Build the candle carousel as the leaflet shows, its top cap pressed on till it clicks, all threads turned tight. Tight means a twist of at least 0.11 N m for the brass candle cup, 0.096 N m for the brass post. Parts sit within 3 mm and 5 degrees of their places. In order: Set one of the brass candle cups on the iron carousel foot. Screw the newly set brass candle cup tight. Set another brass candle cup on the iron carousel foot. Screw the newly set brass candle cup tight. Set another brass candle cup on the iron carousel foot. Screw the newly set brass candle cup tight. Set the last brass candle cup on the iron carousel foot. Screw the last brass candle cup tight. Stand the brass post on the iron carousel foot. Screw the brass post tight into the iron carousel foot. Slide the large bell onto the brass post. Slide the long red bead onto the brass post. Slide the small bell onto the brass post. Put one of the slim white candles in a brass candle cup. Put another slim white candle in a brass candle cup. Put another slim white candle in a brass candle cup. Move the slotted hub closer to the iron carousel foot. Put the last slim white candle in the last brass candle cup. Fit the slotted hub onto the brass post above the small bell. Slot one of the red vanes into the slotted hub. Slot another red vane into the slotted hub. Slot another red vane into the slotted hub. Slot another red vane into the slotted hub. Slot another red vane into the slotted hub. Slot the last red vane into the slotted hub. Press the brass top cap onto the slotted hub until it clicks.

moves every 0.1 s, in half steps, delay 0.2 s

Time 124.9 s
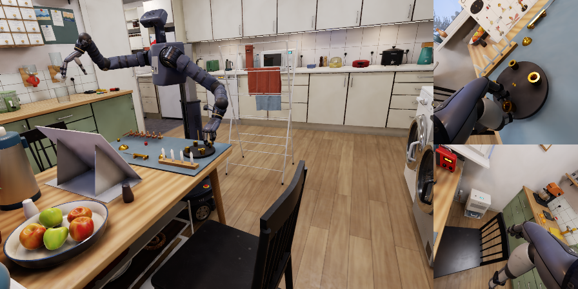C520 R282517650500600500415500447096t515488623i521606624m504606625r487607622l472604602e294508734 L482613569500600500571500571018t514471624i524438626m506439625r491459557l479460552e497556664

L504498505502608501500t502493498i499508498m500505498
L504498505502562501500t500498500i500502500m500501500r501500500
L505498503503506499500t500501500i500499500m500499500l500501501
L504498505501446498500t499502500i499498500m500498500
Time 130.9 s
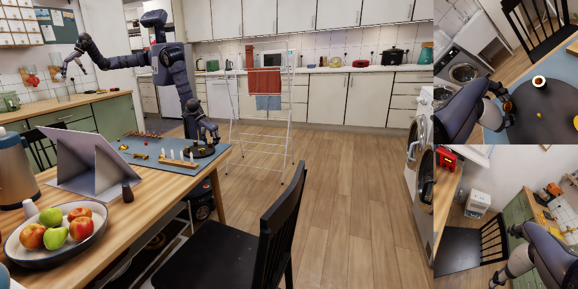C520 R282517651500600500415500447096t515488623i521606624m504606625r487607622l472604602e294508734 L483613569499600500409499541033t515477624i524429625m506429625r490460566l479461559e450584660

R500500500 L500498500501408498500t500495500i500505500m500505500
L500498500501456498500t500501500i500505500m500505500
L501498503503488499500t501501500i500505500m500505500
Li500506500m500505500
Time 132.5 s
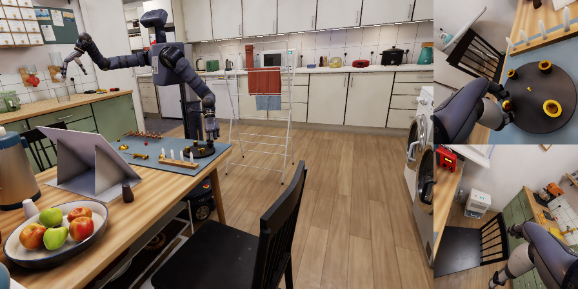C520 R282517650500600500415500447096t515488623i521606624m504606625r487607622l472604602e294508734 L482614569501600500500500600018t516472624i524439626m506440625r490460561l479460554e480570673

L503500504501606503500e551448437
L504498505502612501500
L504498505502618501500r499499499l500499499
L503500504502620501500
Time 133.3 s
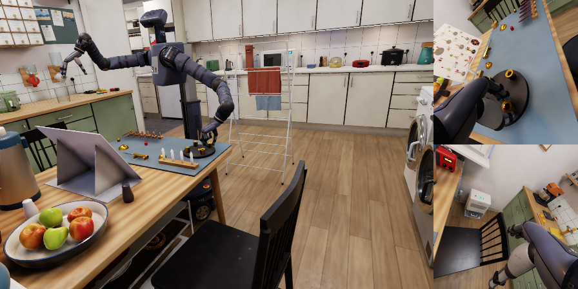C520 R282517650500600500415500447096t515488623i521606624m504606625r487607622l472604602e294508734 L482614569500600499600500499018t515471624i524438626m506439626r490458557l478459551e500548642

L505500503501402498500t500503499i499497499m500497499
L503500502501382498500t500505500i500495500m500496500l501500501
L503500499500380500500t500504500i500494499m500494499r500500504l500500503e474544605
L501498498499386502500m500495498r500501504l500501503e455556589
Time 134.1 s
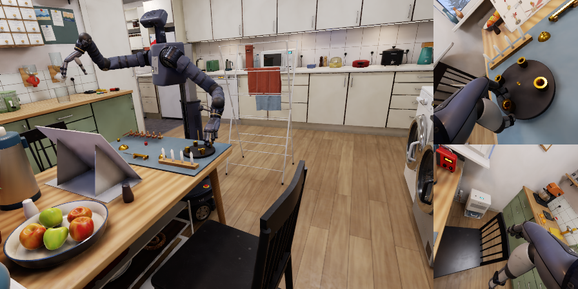C520 R282517650500600500415500447096t515488623i521606624m504606625r487607622l472604602e294508734 L483614570500600501533499594034t515477624i524429625m506428625r491461562l478461556e494560669

L501500498500398500500
R499500497 L503500499500386500500r499500502
L501500498501378498500
L501500498501376498500r500500501
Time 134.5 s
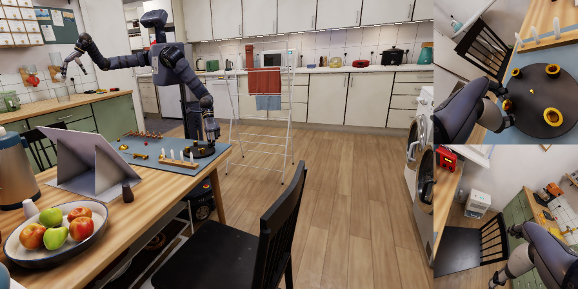C520 R282516651500600500415500447096t515488623i521606624m504606625r487607622l472604602e294508734 L483614570499600500464500593033t515477624i524430625m506429625r491460565l479461559e477573673

L501498498501376498500
L502498501501378498500t500497500i500503500m500503500
L500498500501378498500t500496500i500504500m500504500
R502500501 L500500500501384498500t500496500i500504500m500504500e435482386
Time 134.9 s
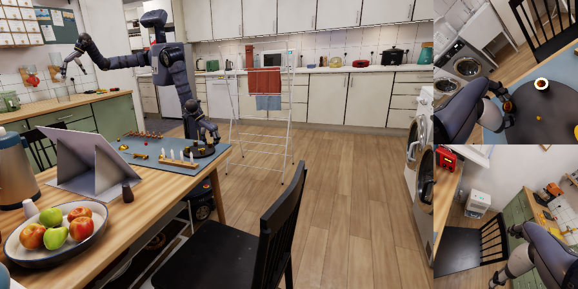C520 R282517650500600500415500447096t515488623i521606624m504606625r487607622l472604602e294508734 L483614569499600500405499532033t515477624i524430625m506429625r490460566l479461559e449585658

L500498500501426498500t500496500i500504500m500504500
L500498500503470499500t500501500i500504500m500504500
L501498503503492499500i500504500m500504500
Li500504500m500504500
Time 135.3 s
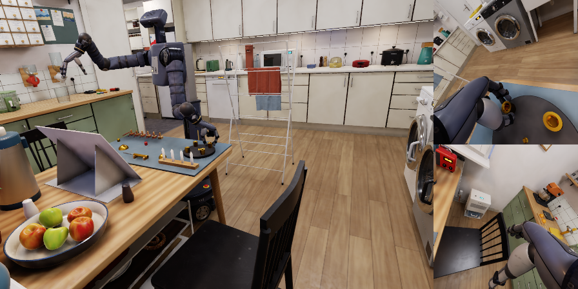C520 R282517650500600500415500447096t515488623i521606624m504606625r487607622l472604602e294508734 L483614569500600499405499470024t515474624i524435625m506435625r490460566l479461559e436583638

Li500504500m500504500
L501500498500506500500i500504500m500504500
L501502498500544500500i500499500m500504500
L500502500500590500500t501494499i499502499m500501499r500500499
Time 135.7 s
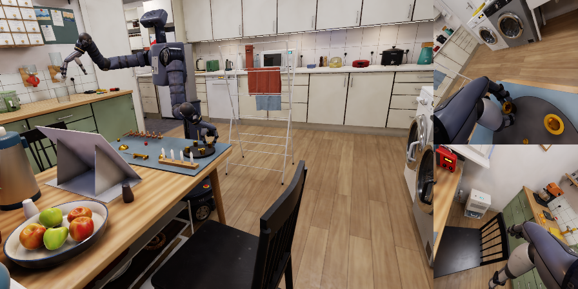C520 R282517650500600500415500447096t515488623i521606624m504606625r487607622l472604602e294508734 L483613569500600500405500469022t515476624i524439626m506440625r490460566l479461559e436582637

L499500502500614500500t501489498i499504498m500503498r500500497l500500498e569512614
L499498502497620501500t500491499i499504499m500502499
L500498500499620502500i499505499m500503499r500500497l501500497
L500498500500620500500t499491498i499506498m500504498r500500497e620464589
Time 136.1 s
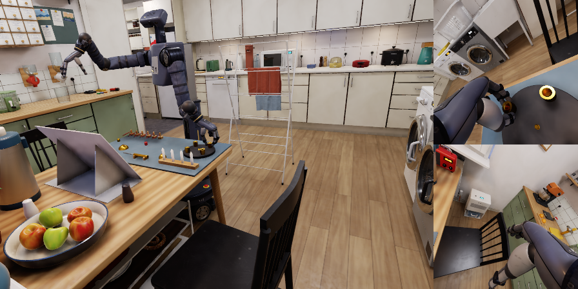C520 R282517651500600500415500447096t515488623i521606624m504606625r487607622l472604602e294508734 L483614569500600500409500542019t516473624i524439625m506440625r490460564l479461558e449584658

L501500503499620502500t499490498i499507498m500505498r500500497l501500498
L501500503499620502500t499489497i499508498m500506498r500500497l500500498
L501500503499616502500t499489497i498509497m499507497r500500497l500500498
L501500503499610502500l500500498e625402496
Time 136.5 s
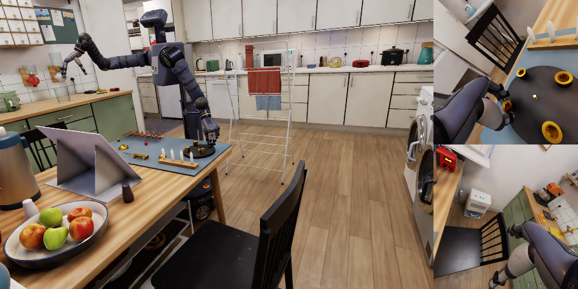C520 R282517650500600500415500447096t515488623i521606624m504606625r487607622l472604602e294508734 L483614569501600501465500594018t516472624i524438626m506440625r491460561l479461555e468578670

L503500504501606503500r500499498l500499498e599412470
L503500504501606503500m500507497l500499498
L504500505501606503500e543454430
L505500503502610501500r499499499l500499499
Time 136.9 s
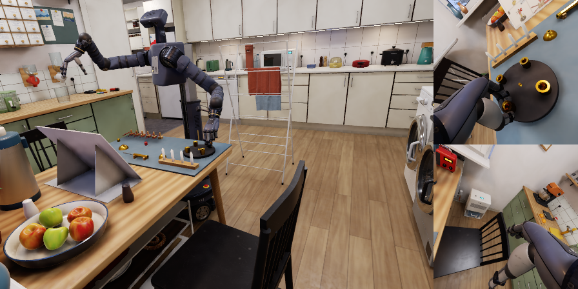C520 R282517650500600500415500447096t515488623i521606624m504606625r487607622l472604602e294508734 L482614569501600500543500590018t515471624i524438626m505440625r491460558l479460553e494559670

L503500502502614501500
L503500502502618501500
L505498503502600501500t500494498i499506498m500504498
L505498503502552501500t500499500i500501500m500501500
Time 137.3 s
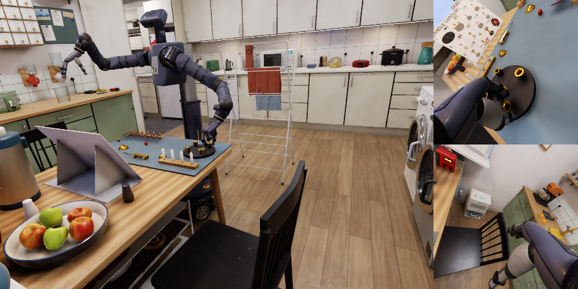C520 R282517651500600500415500447096t515488623i521606624m504606625r487607622l472604602e294508734 L482614569500600499595500530018t515471624i524438625m506439625r490459557l478459552e501550652

L503498502500494500500t500501500i500499500m500499500
L503498502501436498500t500503500i500498500m500498500
L505500503503396499500t500504500i500497500m500497500
L504500500500380500500t500505500i500493500m500493500r500501502l500501501
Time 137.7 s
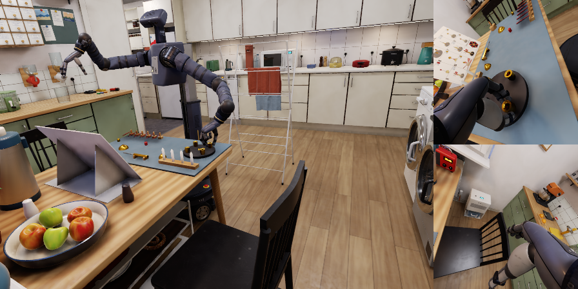C520 R282517650500600500415500447096t515488623i521606624m504606625r487607622l472604602e294508734 L482614569500600499600500507021t515473624i524436626m506437626r490459557l478459552e500547642

L503500499500382500500t500502500i499493499m500494499r500500504l500500503e472544604
L501498498500388500500t500501500r500501503l500501503e454554587
L497498496499392502500i500499500m500499500r500499504
L499498497497400501500r500500504l501502503
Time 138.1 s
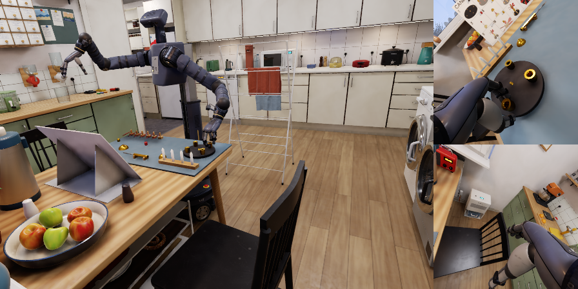C520 R282517650500600500415500447096t515488623i521606624m504606625r487607622l472604602e294508734 L483614570500600501562499578032t515477624i524429625m506430625r490459560l478459554e499554662

R499500502 L498500499498406499500l501502503
L501500498500404500500i500501500r500500502l501501503
R501500498 L501500498500392500500r500500502
L503500499501382498500l500500501
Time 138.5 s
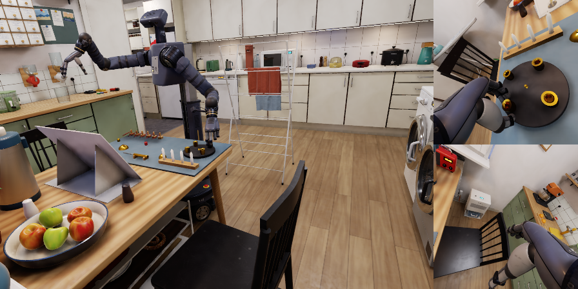C520 R282516651500600500415500447096t515488623i521606624m504606625r487607622l472604602e294508734 L482614570500600500496500600033t515477624i524429626m506429625r490459564l479462557e486566673

L501500498501378498500m501500500l500500501
L501500498501378498500
R500500500 L500500500501376498500l500499501
L500498500501376498500t500496500i500506500m500505500e406508389
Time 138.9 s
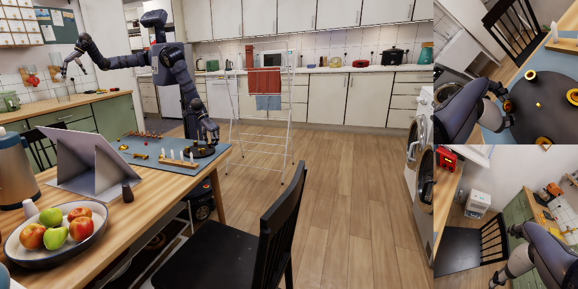C520 R282517651500600500415500447096t515488623i521606624m504606625r487607622l472604602e294508734 L483614569499600500424499565033t515477624i524429626m506429625r490459566l479462559e460581666

L500498500501378498500
L500498500501396498500t500496500i500506500m500505500
L500498500501440498500t500501500i500506500m500505500
Li500506500m500505500
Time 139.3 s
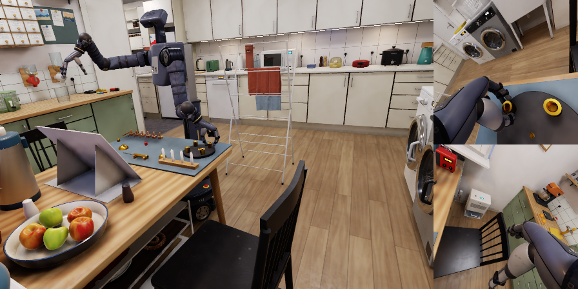C520 R282517650500600500415500447096t515488623i521606624m504606625r487607622l472604602e294508734 L483614569499600499401499484025t515474624i524435626m507434625r490459566l479461560e440584645

Li500506500m500505500
L500498500502516501500i500501500m500506500
L500500500502562501500m500506500e532514561
L500502500500602500500t500496500i499504499m500502499
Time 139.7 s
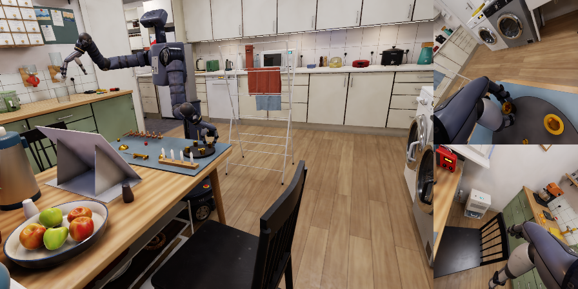C520 R282516651500600500415500447096t515488623i521606624m504606625r487607622l472604602e294508734 L483614569500600499405500469022t515476624i524440626m507439626r490459566l479461560e435582638

L499500502498618499500t501491498i499507498m500503497r500500499l500500498e578508614
L498500499500620500500t501487497i499508497m499504497r500500497l501500497
L498500499500620500500t500487497i498509497
L499500502499620502500t500487497i498510497m499506498r500500497l501499497e624452585
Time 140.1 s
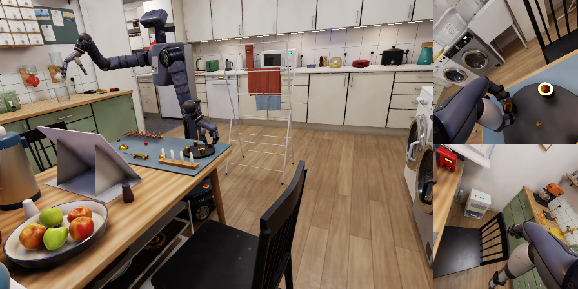C520 R282517651500600500415500447096t515488623i521606624m504606625r487607622l472604602e294508734 L483614569500600500408500540019t516474624i525440626m507441625r490459565l478461559e446585655

L501500503499620502500r500500497
L501498503499618502500l500500498
L500500504501612503500i497511496r500500497l500500498
L502500505501606503500e612406487
